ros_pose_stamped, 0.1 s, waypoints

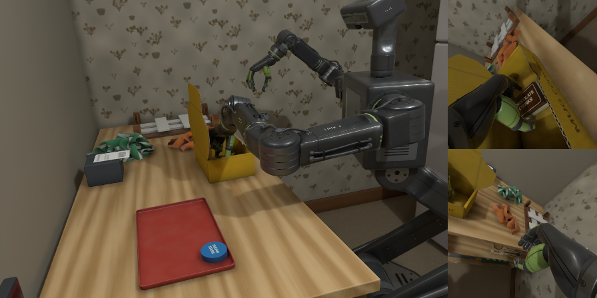R 379 -391 201, 9 1 -100, 100 -1 9, 26, tips 15 26 124, 21 68 126, 4 67 125, -12 68 122, -27 70 109. L 517 -33 34, 23 9 -97, -42 91 -1, 53, tips 15 -1 124, 15 -93 126, 6 -44 73, -10 -41 64, -21 -38 57. Base. Camera 382 1061 456, 11 -94 -33, -99 -8 -8
right_pose: {position: {x: 0.3788, y: -0.3914, z: 0.2010}, orientation: {x: 0.709, y: 0.704, z: 0.035, w: 0.029}}
right_gripper: {position: 0.0260}
right_thumb: {thumb_x: 0.0151, thumb_y: 0.0264, thumb_z: 0.1245}
right_index: {index_x: 0.0210, index_y: 0.0677, index_z: 0.1255}
right_middle: {middle_x: 0.0041, middle_y: 0.0670, middle_z: 0.1255}
right_ring: {ring_x: -0.0124, ring_y: 0.0680, ring_z: 0.1218}
right_little: {little_x: -0.0273, little_y: 0.0699, little_z: 0.1092}
left_pose: {position: {x: 0.5171, y: -0.0330, z: 0.0344}, orientation: {x: -0.212, y: 0.969, z: 0.022, w: 0.122}}
left_gripper: {position: 0.0527}
left_thumb: {thumb_x: 0.0146, thumb_y: -0.0006, thumb_z: 0.1245}
left_index: {index_x: 0.0145, index_y: -0.0927, index_z: 0.1256}
left_middle: {middle_x: 0.0060, middle_y: -0.0439, middle_z: 0.0728}
left_ring: {ring_x: -0.0099, ring_y: -0.0406, ring_z: 0.0639}
left_little: {little_x: -0.0210, little_y: -0.0383, little_z: 0.0573}
base: {forward: 0.0000, left: 0.0000, turn_left: 0.000}

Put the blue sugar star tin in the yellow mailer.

right_pose: {position: {x: 0.3785, y: -0.3909, z: 0.2012}, orientation: {x: 0.710, y: 0.703, z: 0.031, w: 0.029}}
right_gripper: {position: 0.0258}
right_index: {index_x: 0.0210, index_y: 0.0673, index_z: 0.1248}
right_ring: {ring_x: -0.0125, ring_y: 0.0675, ring_z: 0.1218}
right_little: {little_x: -0.0272, little_y: 0.0697, little_z: 0.1092}
left_pose: {position: {x: 0.5177, y: -0.0318, z: 0.0563}, orientation: {x: -0.207, y: 0.970, z: 0.020, w: 0.123}}
left_gripper: {position: 0.0522}
left_thumb: {thumb_x: 0.0147, thumb_y: -0.0016, thumb_z: 0.1245}
left_index: {index_x: 0.0147, index_y: -0.0931, index_z: 0.1256}
left_middle: {middle_x: 0.0060, middle_y: -0.0440, middle_z: 0.0735}
left_ring: {ring_x: -0.0099, ring_y: -0.0406, ring_z: 0.0659}
left_little: {little_x: -0.0206, little_y: -0.0382, little_z: 0.0577}
base: {forward: 0.0002, left: -0.0003, turn_left: -0.001}
